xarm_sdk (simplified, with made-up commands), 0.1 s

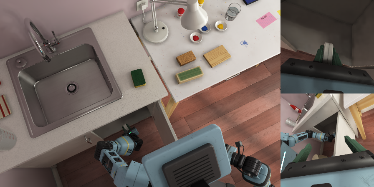R 373 -53 924, 14 88 -46, 76 -40 -51, 110. L 401 450 414, 49 63 -60, 79 -61 0, 24. Camera 176 248 2115, 29 10 -95, 33 -94 0
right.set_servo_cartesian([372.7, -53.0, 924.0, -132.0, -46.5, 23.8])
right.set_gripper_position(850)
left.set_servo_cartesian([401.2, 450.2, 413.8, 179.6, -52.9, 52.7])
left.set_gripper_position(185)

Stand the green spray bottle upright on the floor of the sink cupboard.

right.set_servo_cartesian([372.4, -53.3, 924.2, -132.1, -46.6, 23.8])
left.set_servo_cartesian([405.2, 495.9, 405.9, 179.8, -52.9, 52.6])
left.set_gripper_position(0)
